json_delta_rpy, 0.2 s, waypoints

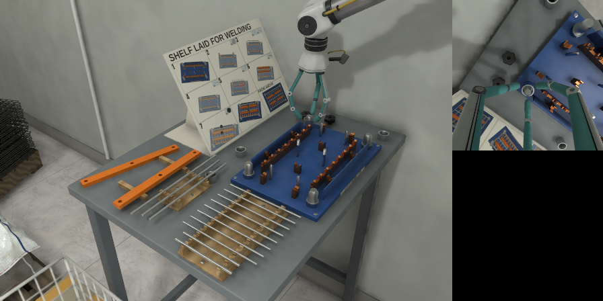R 185 -827 58, 0 0 -100, 53 85 0, 40, tips 0 -27 199, 23 13 200, -23 13 199. Base. Camera 468 234 640, -3 -84 -55, -100 5 -3

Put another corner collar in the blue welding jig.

{"arm": {"position": {"x": -30.8, "y": 9.5, "z": 17.9}, "rotation": {"roll": 0.1, "pitch": 0.0, "yaw": -6.6}, "thumb": {"thumb_x": 0.0, "thumb_y": -0.1, "thumb_z": 0.0}, "index": {"index_x": 0.1, "index_y": 0.1, "index_z": -0.1}, "middle": {"middle_x": -0.1, "middle_y": -0.5, "middle_z": -0.3}}}
